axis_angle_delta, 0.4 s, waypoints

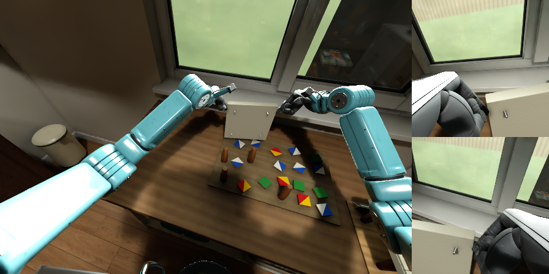R 641 -223 991, 15 52 -84, 98 -22 4, 0, tips 21 44 80, 17 51 125, 6 43 74. L 642 -20 990, 15 -52 -84, -97 -23 -4, 0, tips 21 -44 80, 17 -50 125, 6 -43 74. Base. Head 5 48. Camera 141 7 1381, 66 6 -74, 9 -100 0

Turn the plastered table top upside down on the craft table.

right position: -0.1 1.0 0.2; rotation: 0.65 -0.18 0.74 1.3; thumb: 0.0 0.0 0.0; index: 0.1 -0.2 -0.1; middle: -0.1 0.0 0.0
left position: -0.3 -1.0 0.3; rotation: -0.66 -0.21 -0.72 1.4; thumb: 0.1 -0.1 0.0; index: 0.0 0.2 -0.2; middle: 0.0 0.0 0.0
base: 0.5 1.6 0.5
